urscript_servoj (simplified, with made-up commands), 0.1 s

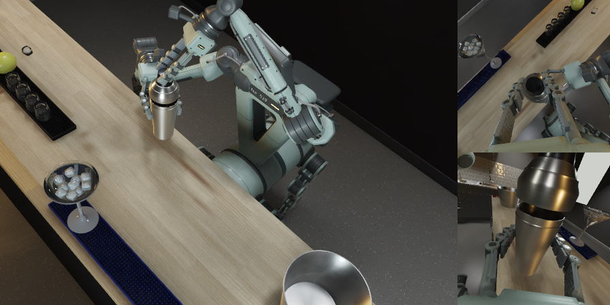R joints 54 39 -5 123 -87 74 0, 504 -94 155, 45 88 -17, 89 -45 0, 72. L joints 131 7 -63 67 -82 102 35, 505 -94 301, 48 -34 -81, -59 -81 0, 36. Torso joints 280. Camera 1031 506 998, -52 -35 -78, -69 71 14
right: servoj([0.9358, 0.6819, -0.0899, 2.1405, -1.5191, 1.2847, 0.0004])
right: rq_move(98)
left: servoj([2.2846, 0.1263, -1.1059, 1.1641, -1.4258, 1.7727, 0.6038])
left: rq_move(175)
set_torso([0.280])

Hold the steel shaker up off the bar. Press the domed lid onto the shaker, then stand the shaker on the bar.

right: servoj([0.9366, 0.6817, -0.0904, 2.1405, -1.5194, 1.2838, 0.0009])
right: rq_move(119)
left: servoj([2.2301, 0.1905, -1.0770, 1.2356, -1.4062, 1.7303, 0.6540])
left: rq_move(254)
